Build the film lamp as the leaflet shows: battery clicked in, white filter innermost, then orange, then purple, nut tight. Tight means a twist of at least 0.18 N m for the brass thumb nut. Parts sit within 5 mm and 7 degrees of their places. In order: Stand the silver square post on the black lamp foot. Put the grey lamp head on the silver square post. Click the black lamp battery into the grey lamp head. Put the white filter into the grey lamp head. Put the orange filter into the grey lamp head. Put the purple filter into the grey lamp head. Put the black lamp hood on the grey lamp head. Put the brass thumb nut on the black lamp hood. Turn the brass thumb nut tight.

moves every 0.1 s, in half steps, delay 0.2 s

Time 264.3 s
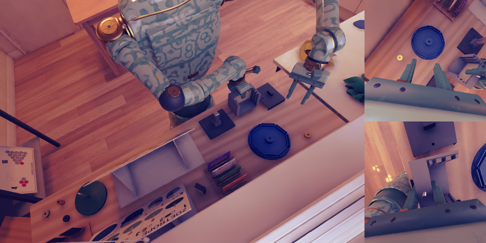C558 R537699400520597511540502408030e468631352 L579671365474591466420500561043e604609454

R484474500506562515500
R484478500504566514500
R483480498504568514500
R483478498503568512500e501508506
R481478499501568513500
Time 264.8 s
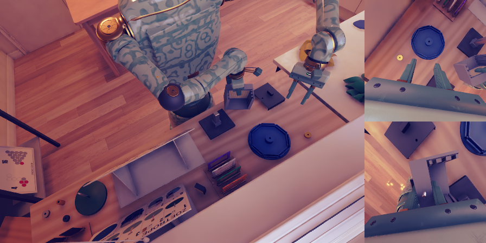C558 R533691399514599507490509401030e469629351 L579671365474591466420499561043e604609454

R482480501500568512500
R484480500500568512500
R483480498497568511500e510486501
R481478499497568511500e510482501
R482478501496568509500e508486502
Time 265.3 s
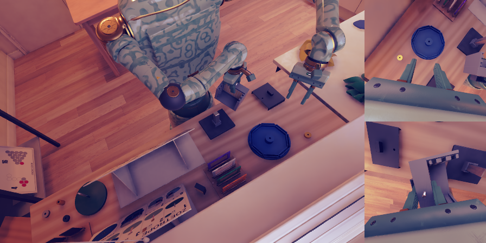C558 R529686399505600503433506426030e469631352 L579671365474591466420499561043e604609454

R482478501493568509500e510482501
R483478498493568509500e510482501
R483478498493568509500e509480499
R483478498491568508500e510478501
R483478498490566506500e508486502
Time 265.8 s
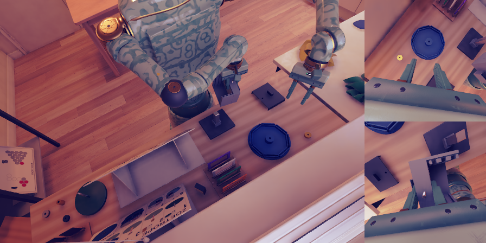C558 R524681399496600498402496480030e471626353 L579671365474591466420499561043e604609454

R481478499489568504500e506484503
R481478499487568505500e508480502
R483478498487568505500e509486504
R484480500486568504500e504496502
R484480500485562502500
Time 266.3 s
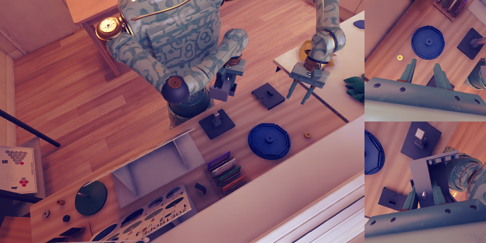C558 R520676399488599493410492543030e473622353 L579671365474591466420500561043e604609454

R484480500485556502500
R487482501488546503500
R491488501492534502500
R495492499494522501500
hold
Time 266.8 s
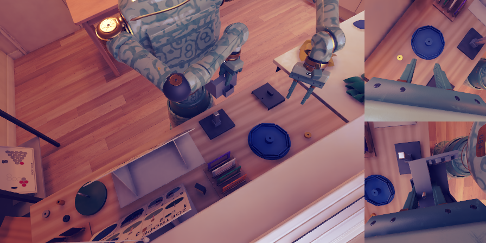C558 R516671398480597489445498584030e475621354 L579671365474591466420500561043e604609454

R498496501
hold
hold
R493498483
R484498465
R475498441
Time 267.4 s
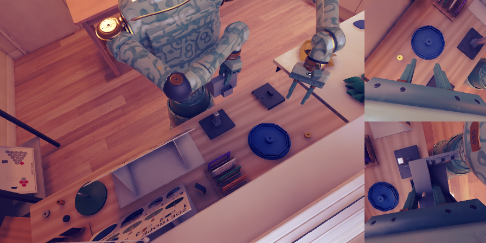C558 R515671398478597489454500589030e475621354 L579671365474591466420499561043e604609454

R468500426503500501500
R466500418
R467502420
R473504435
R481510451
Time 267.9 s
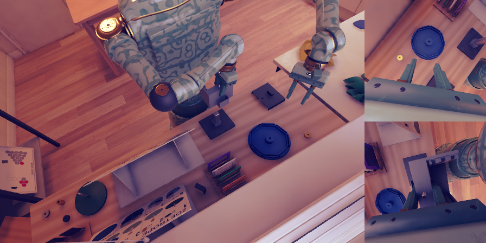C558 R508671382479597490454499589030e463619344 L579671365474591466420500561043e604609454

R489516474
R495522491
R498526501
R499526503
R498524501
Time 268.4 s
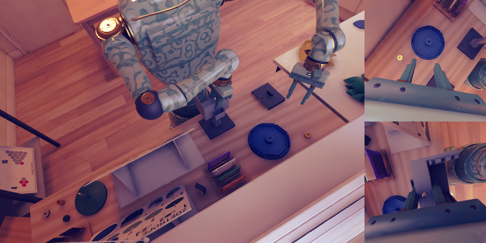C558 R504675371478597490454499589030e454620339 L579671365474591466420499561043e604609454

R498534501
R498540501
R501500497500500500500
R501498497
hold
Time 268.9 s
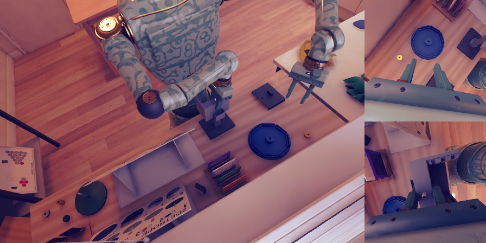C558 R504678372479597487454502589029e455621339 L579671365474590466420500561043e604609454

hold
hold
R500486500
R500476500
R501468506
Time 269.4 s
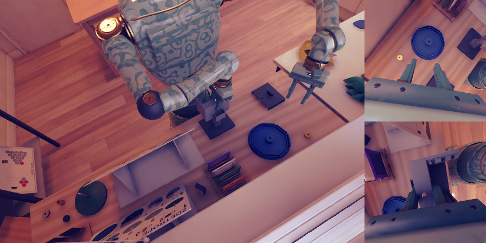C558 R504678372479597488454501589030e455621339 L579671365474590466420500561043e604609454

R504466514
R511472526
R516482539501500502500
R519490552
R522494557
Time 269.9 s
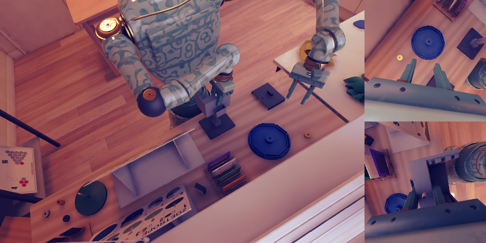C558 R505671374479597488454501589030e458617340 L579671365474591466420500561043e604609454

R522496561502498499500
R522498561
R520498558503500501500
R520498553
R516498544
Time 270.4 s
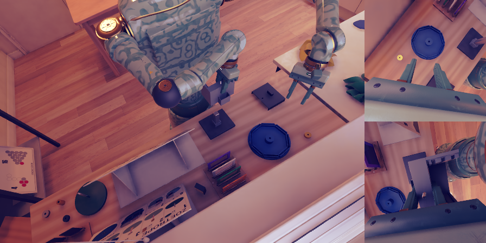C558 R511670389478597489454500589030e469618348 L579671365474591466420500561043e604609454

R511498531
R503498517
hold
hold
R500496500
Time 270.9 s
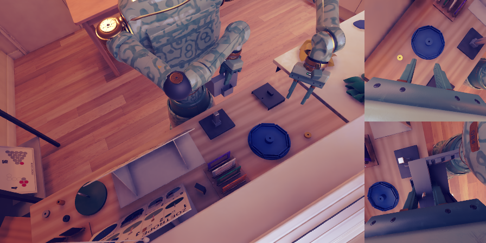C558 R515670398478597489454499589030e475619354 L579671365474591466420500561043e604609454

R499496498
R494498485
R484500465
R476502442
R470502425
R468502417502500499500
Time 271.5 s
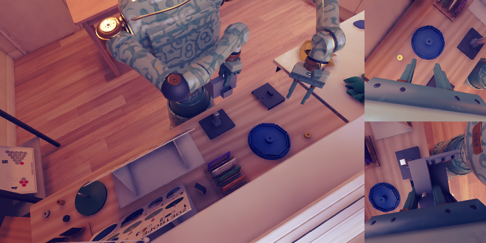C558 R514670395478597490454499589030e473619352 L579671365474590466420500561043e604609454

R466502418
R472506433
R479512452
R489518474
R495522491
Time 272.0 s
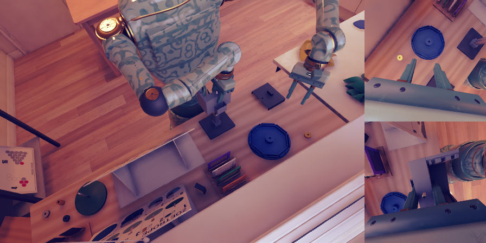C558 R506672375479597491454499589030e457618340 L579671364474591466420500561043e604609454

R498524501
R498526501
R498526501
R499524503
R501518502
